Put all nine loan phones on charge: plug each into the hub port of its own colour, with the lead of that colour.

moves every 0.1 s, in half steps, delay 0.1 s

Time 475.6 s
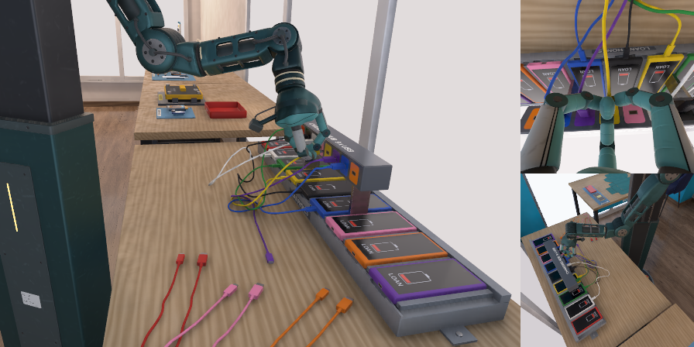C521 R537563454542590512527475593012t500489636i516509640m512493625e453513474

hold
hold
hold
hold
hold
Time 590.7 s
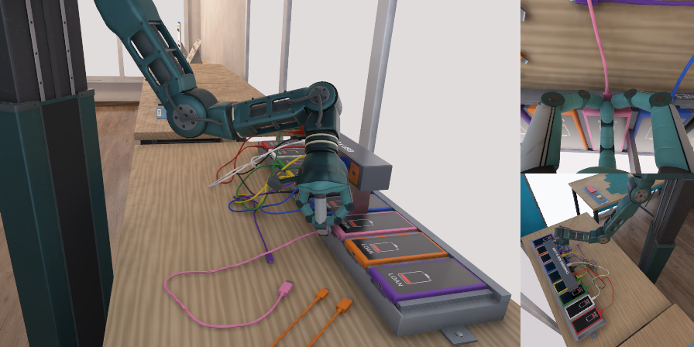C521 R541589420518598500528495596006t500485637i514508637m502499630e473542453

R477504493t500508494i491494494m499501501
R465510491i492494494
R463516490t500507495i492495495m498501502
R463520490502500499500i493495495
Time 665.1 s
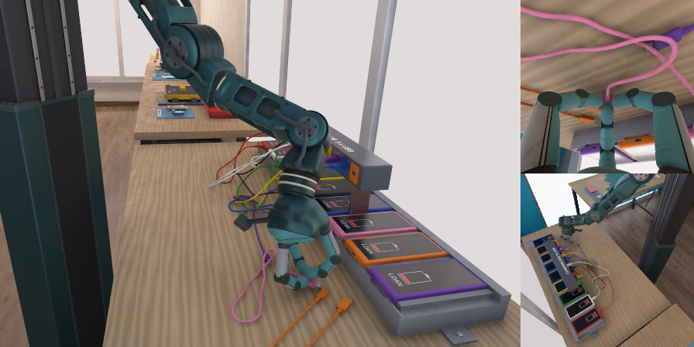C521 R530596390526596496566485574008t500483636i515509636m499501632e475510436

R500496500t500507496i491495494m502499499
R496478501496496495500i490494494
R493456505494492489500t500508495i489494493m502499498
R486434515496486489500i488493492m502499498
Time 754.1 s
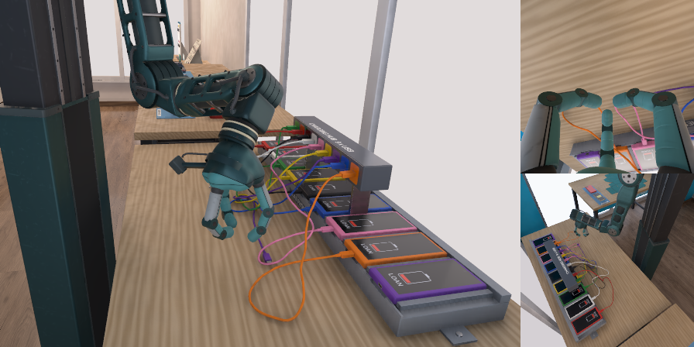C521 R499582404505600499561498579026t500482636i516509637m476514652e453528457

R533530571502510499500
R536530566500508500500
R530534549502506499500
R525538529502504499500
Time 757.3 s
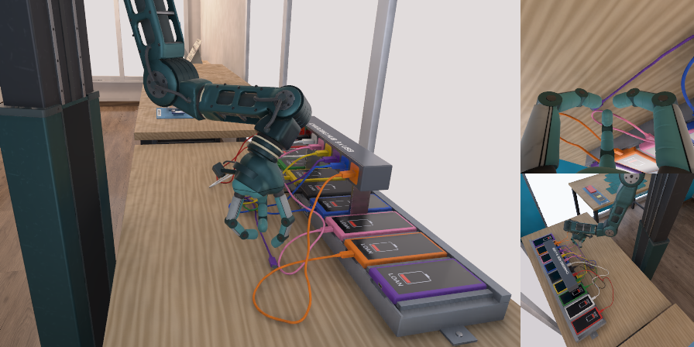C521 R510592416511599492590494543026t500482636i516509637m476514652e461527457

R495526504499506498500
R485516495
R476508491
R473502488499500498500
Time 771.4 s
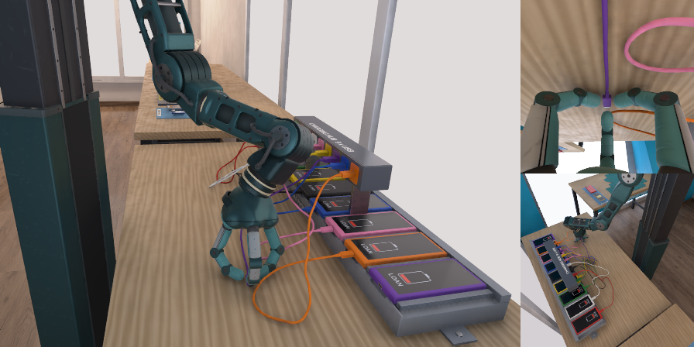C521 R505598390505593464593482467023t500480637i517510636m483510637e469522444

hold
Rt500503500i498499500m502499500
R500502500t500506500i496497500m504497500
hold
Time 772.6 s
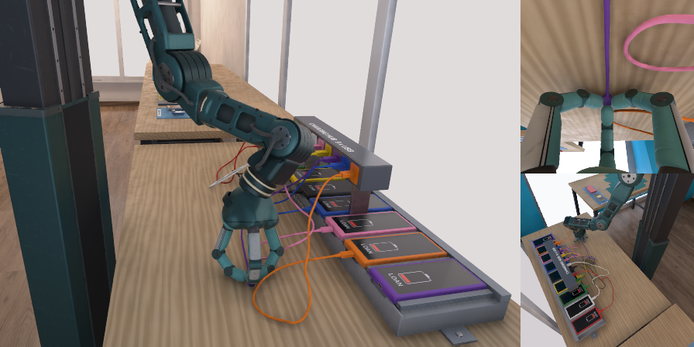C521 R505598389505594465593482467010t500484637i514508636m494504636e469522443

R500508500516500503500t500506496i493496496m505497496
R500510500518500502500t500509494i489494493m508495493
R498512501520500504500t500509494i488493492
R499510503518500502500m504498498
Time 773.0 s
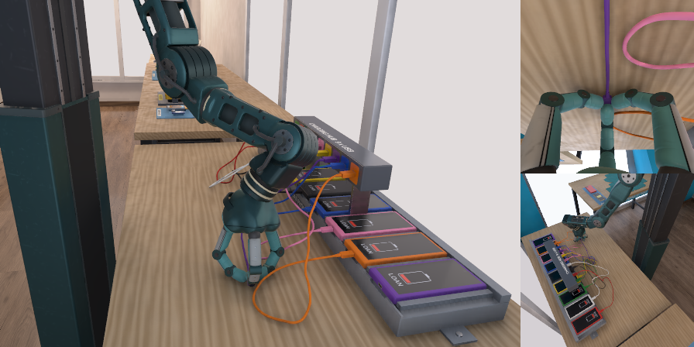C521 R505599390504597477593488465004t500485636i514508636m500500630e473518438

R499506503511500502500i488493492m502499499
R499502503
R499496503
R499490503
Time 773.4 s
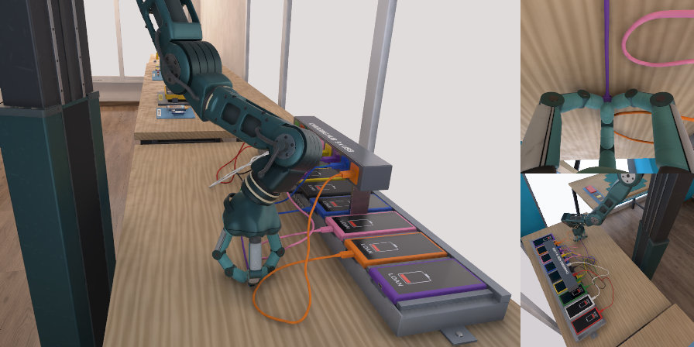C521 R505599390503598482593491464005t500485637i514508636m502499630e474517436

R499486503t500508495i490494493m500500501
R498486501t500505497i493496495m496502503
R500490500t500504497i494497496
Rm496502503
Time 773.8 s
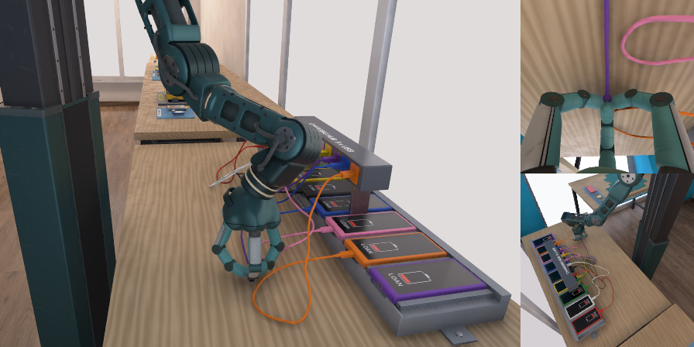C521 R505596390503598481593491464004t500485637i514508637m500500631e473518437

hold
Rm499500501
Rt500505497i493496495m501500500
R499496498t500507496i490495493m503498498
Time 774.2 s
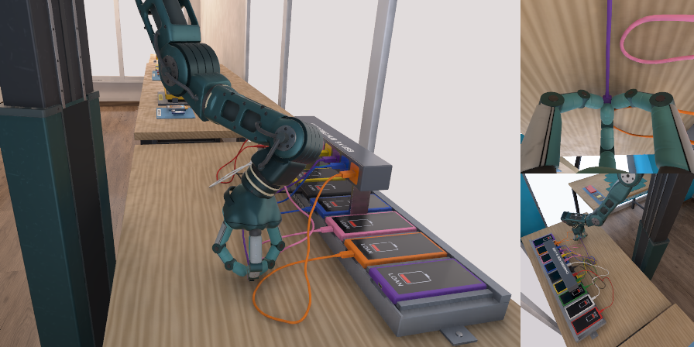C521 R505596390503598481593491464005t500485637i514508637m499501632e473518437

R499480492493496498500t500511493i486492489m507496494
R500462483484492497500i485492488
R505450471482484496500t500509495i488494492m501499499
R511446458486474496500t500508495i489494492m498501502
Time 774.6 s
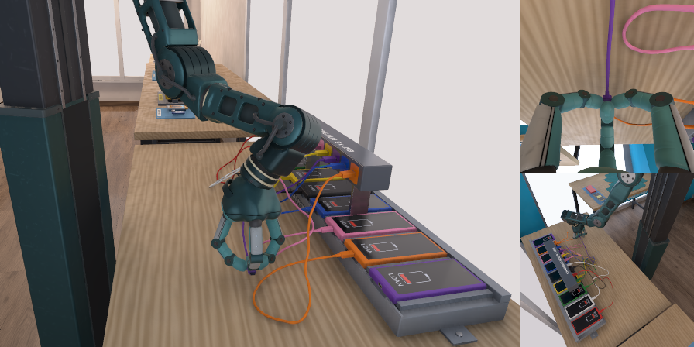C521 R506589386506596473595486471007t500485637i514508637m504497627e470520440

R516448443491460499500m497502504
R524452430496450499500
R529454426500444500500
R533456429500442500500
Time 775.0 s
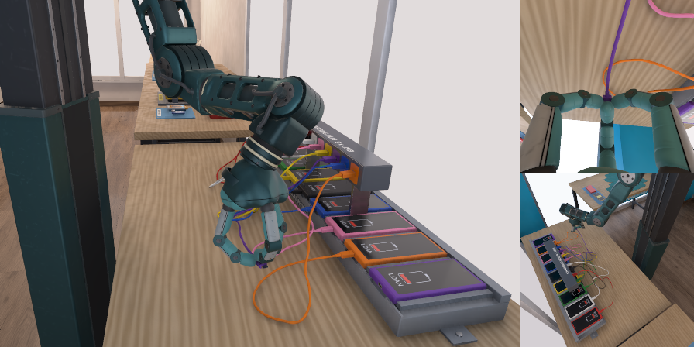C521 R510579373516595474599485504006t500485637i514508637m502499630e472518435

R542460451500436500500
R548464475500436500500
R535478492500458500500
R515492499498482501500i488494492m500500501
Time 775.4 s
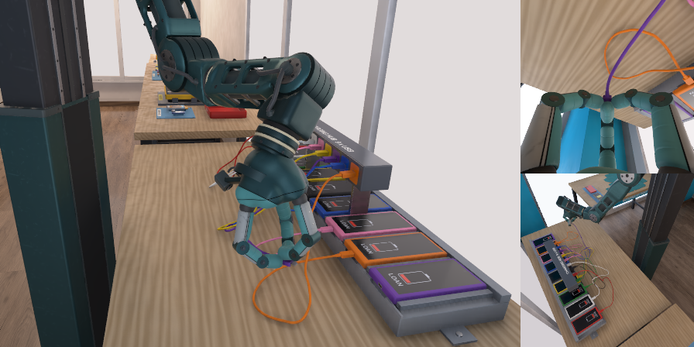C521 R519571366525595483589485543006t500485637i514508637m502499630e475515431

hold
hold
R500500500
R504498501500496500500
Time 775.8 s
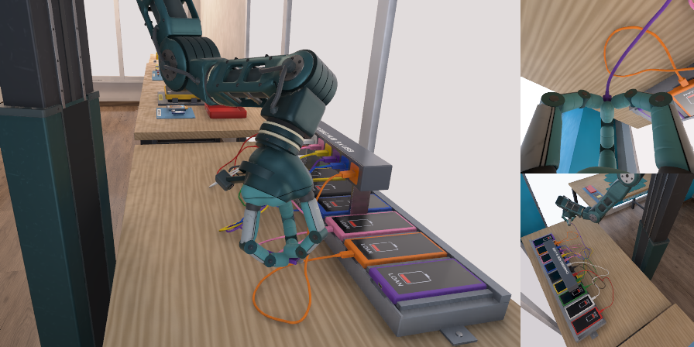C521 R519572366525595483588485544006t500485637i513508637m503499630e475515432

R528488501500472500500
R553476501503446501500
R566470500501432502500
R566472502501428502500
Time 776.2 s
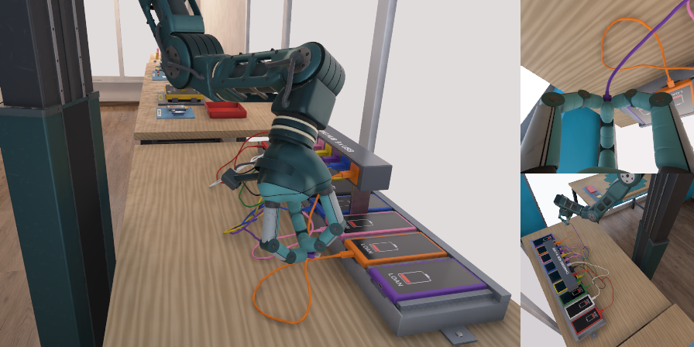C521 R528568367528596492570485570006t500485637i513508637m503499630e478513430

R565474503501430502500
R559474500500436500500
R545480501498452501500
R530486500498468501500
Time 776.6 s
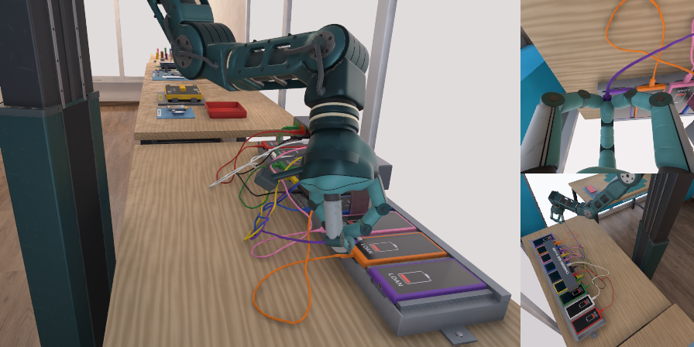C521 R540563367527596505533486593006t500485637i513508637m503499630e482508427

R515492501500484500500
hold
hold
hold
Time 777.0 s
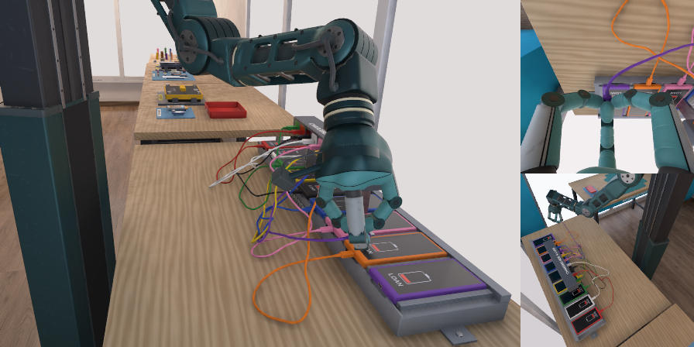C521 R542562368527596506526486596006t500485637i513508637m503499630e483507426

R500504500
R500514500e500514500
R500528500e500530500
R500544500e500542500
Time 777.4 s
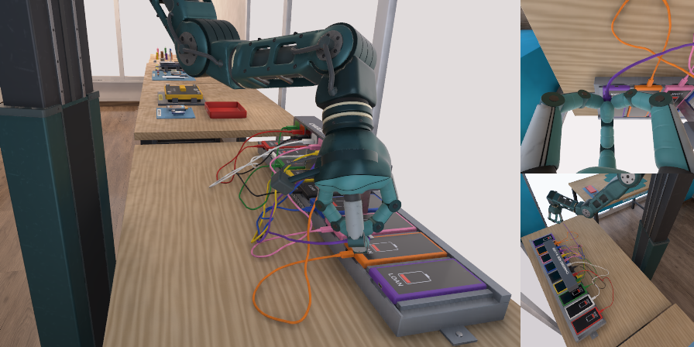C521 R542565368527596506526486595006t500485637i513508637m503499630e483510426

R500554500e500544500
R500552500e500544500
R500544500e500542500
R500540500e500542500
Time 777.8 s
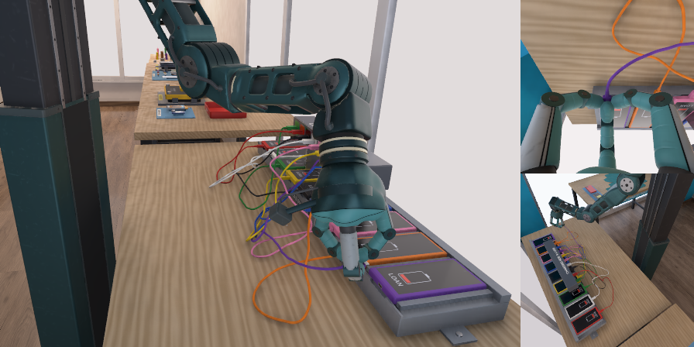C521 R542576368527596506526486595006t500485637i513508637m503499630e483519426

R500540500e500542500
R500542500e500542500
R500540500e500542500
R500540500e500542500
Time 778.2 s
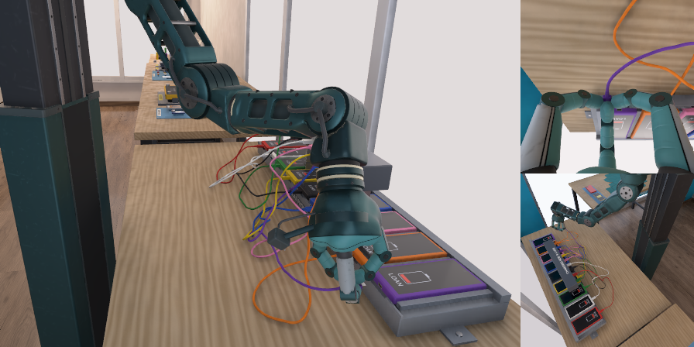C521 R542584367527596506526486595006t500485637i513508637m503499630e483528426

R500534500e500542500
R500522500e500536500
hold
hold
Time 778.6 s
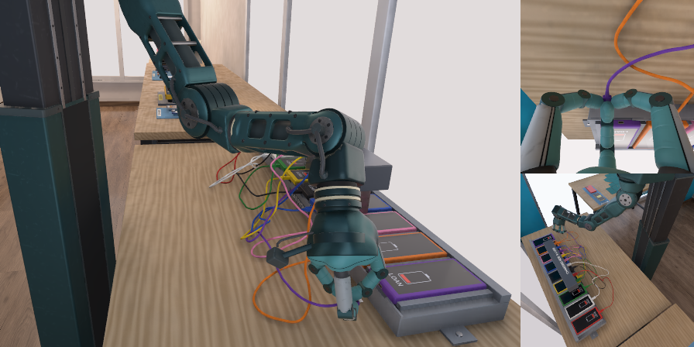C521 R542589367527596506527486595006t500485637i513508637m503499630e483535426

R500500500
hold
hold
R512500515498498505500i488494491
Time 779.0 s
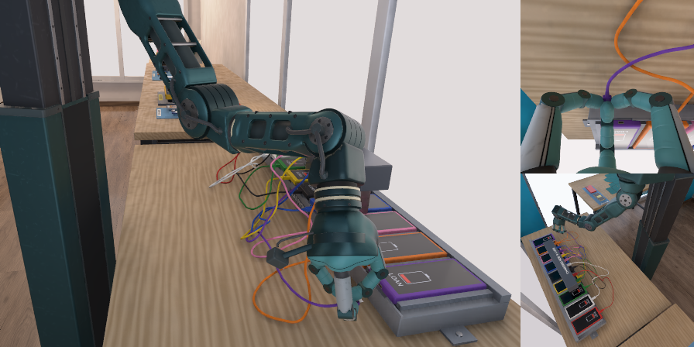C521 R542589367527596506526486595006t500485637i513508637m503499630e483534426

R524498532496498508500
R533498541495498510500
R533500539495500510500
R529500528496500508500
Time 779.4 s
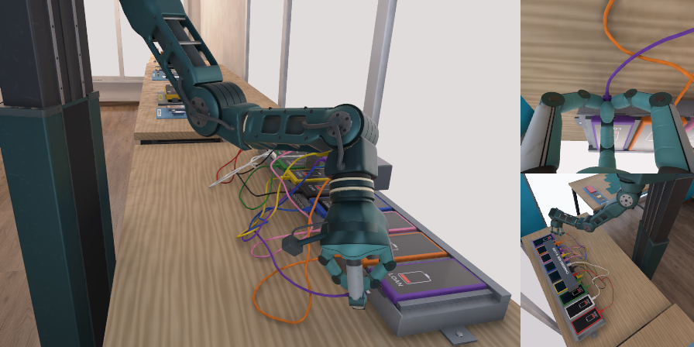C521 R548589375521598504526491596006t500485637i513508637m503499630e488533430

R527500516
R522500507
R515500505
R510500503
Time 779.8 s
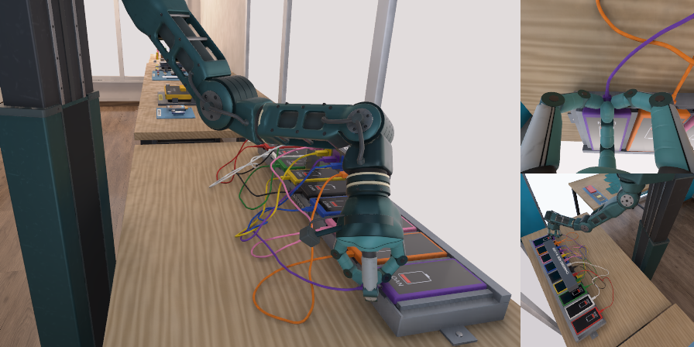C521 R552589377519598503526492596006t500485637i513508637m503499630e492531430

Rt500510494i486493489m502499498
Rt500512492i484492486m503498496
Rt500513491i482491485m505497495
Rt500517488i478488480m508496492
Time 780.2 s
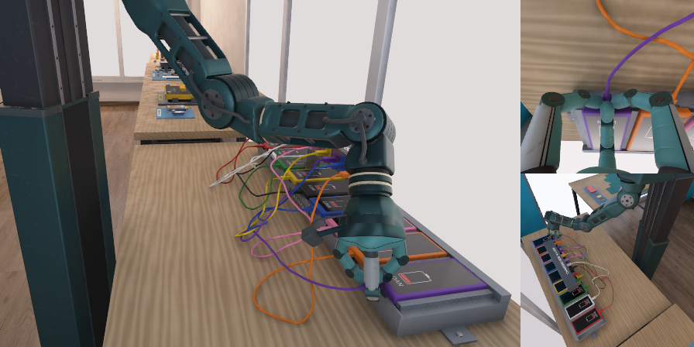C521 R552589377519598503526492596008t500485638i513508637m505497627e492530430

Rt500520484i475486474m509495490
R505498502i474486474m507496493
R507498502i474486474m503498498
Ri474486474m500500502
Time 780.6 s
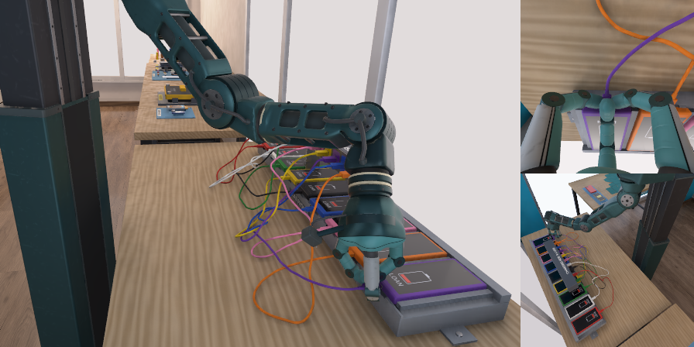C521 R552589377519598503527492596014t500485638i513508637m513492619e492530430

R509500501
hold
hold
hold
R510498503t500521482i474486473m501499499
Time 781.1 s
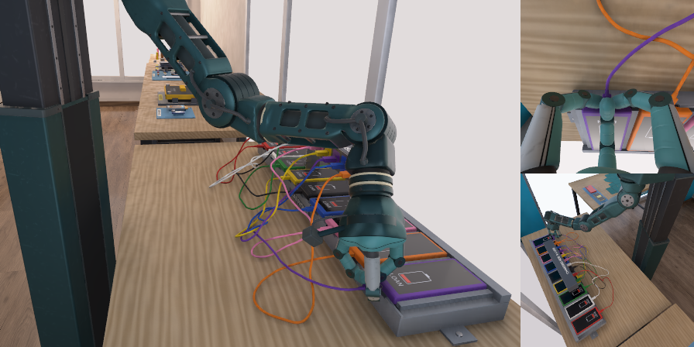C521 R552589377519598503526492596013t500485638i513508637m512493621e492530430

R512498504
R514498504
R517498505
R518498504
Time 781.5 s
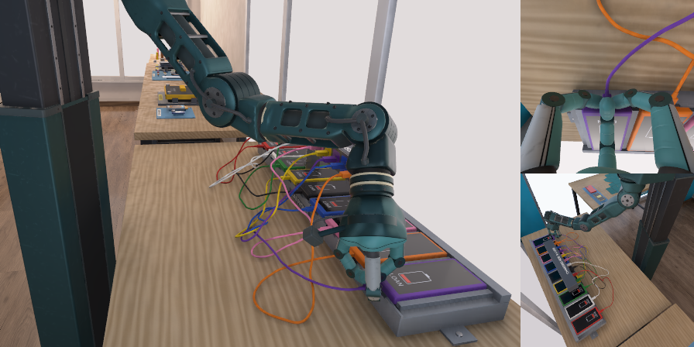C521 R553589377519598503527492596014t500485638i513508637m513492620e493529430

R521498505
R521498505
R519498506i473486472
R516498503i474486474
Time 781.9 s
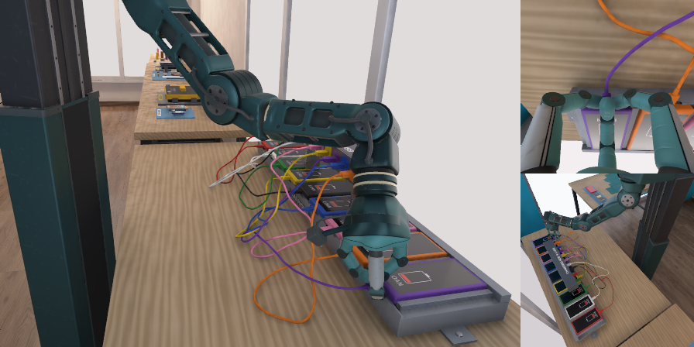C521 R554589377518598503527492596013t500486637i513507636m514492620e494528430

R513496502
R507496502
R500496500
R497498499
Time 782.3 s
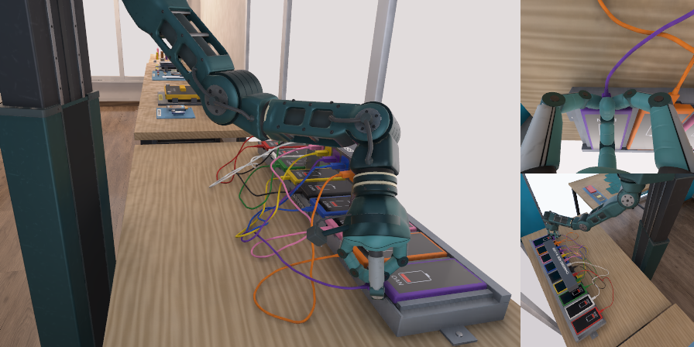C521 R554589377519598503527492596013t500486637i512507636m514492620e493529430

hold
hold
R502500499t500516488i479489482
Rt500506497i492496495
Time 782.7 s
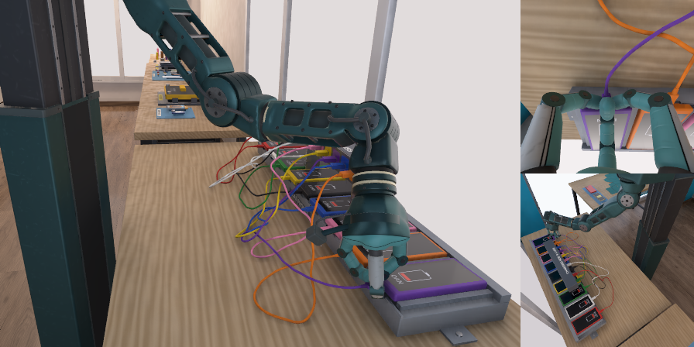C521 R554589377519598503526492596012t500486637i512507636m514492620e493529430

R502500499499500496500t500499500i500500501
R497500499501500491500t500498500i501501500m499501500
R485494495504500486500t500498499i502501499m498501500
R474482492503498484500t500498499i502501499m497502501
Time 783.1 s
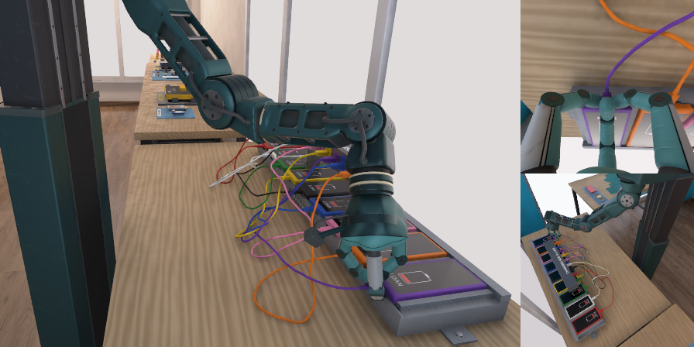C521 R553588377525597504526489596014t500484637i514508637m513493620e490532430

R463470492503498484500t500495499i505503499m491505504
R459460491504500486500t500491500i509505500m477513511
R456452488504500488500m473515513
R458444483t500497500i504502500m477513511
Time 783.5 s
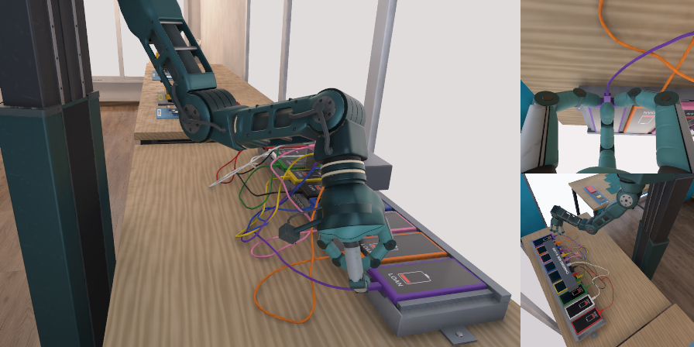C521 R545580375535594506524484596019t500476637i521512636m495503629e481538431

R463442479502500495500i500500501m486508507
R467442478503500497500i498499500m492504503
R467446478503500497500m496502502
R469446479
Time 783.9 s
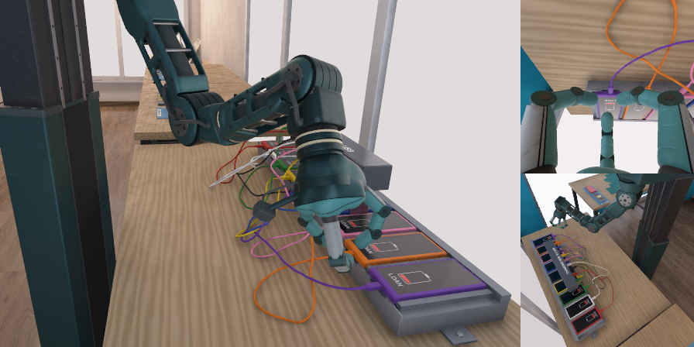C521 R538568370538592508524482595030t500476637i521512637m481511636e478538427

R471446478501500497500m499501501
R471444478503500497500
R471446478
R472448480503500497500
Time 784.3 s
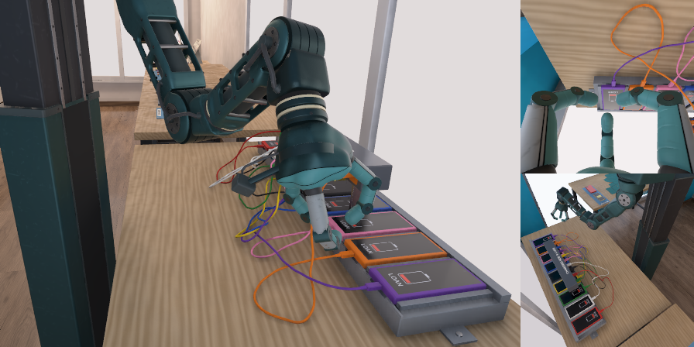C521 R532557366540591509523480595030t500476637i520512636m480511636e477535421

R475456483
R480464486
R488480491
hold
